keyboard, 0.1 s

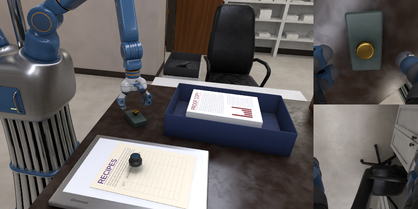R -670 272 663, 0 100 0, 98 0 -20, 115, tips 0 -72 116, 15 70 117, -15 70 117. L -82 477 900, 4 100 -7, -88 0 -48, 76, tips 0 49 116, 16 -50 118, -16 -49 117. Camera 559, 1 47 88, 100 -2 0

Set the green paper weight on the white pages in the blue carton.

L> d1 f12 s2 x9 thumb 0 -1 0 index 0 2 0 middle 0 2 0
